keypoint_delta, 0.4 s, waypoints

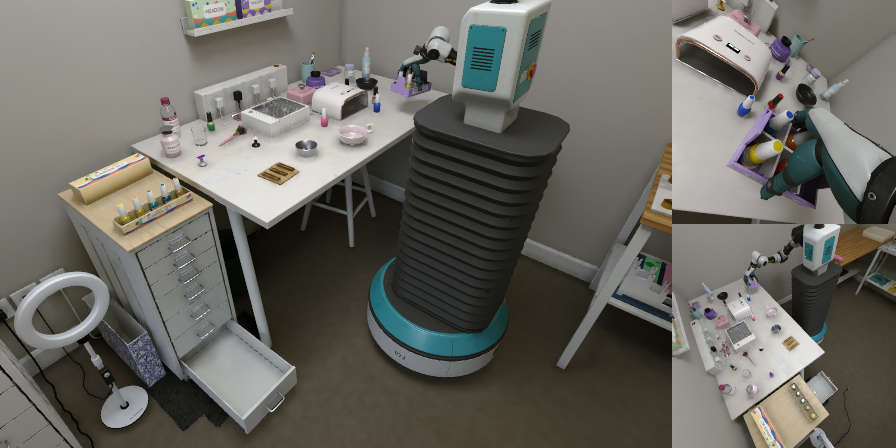R 313 592 1696, 0 100 0, -66 0 75, 96, tips 16 -11 123, 21 100 124, 4 101 125, -13 101 122, -28 92 108. Base. Camera 1456, 1 62 78, 100 -1 0

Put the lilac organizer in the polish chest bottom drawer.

R502491496466501497536500507t500539504i500477502m500487500r500496501l500501499 B500500500
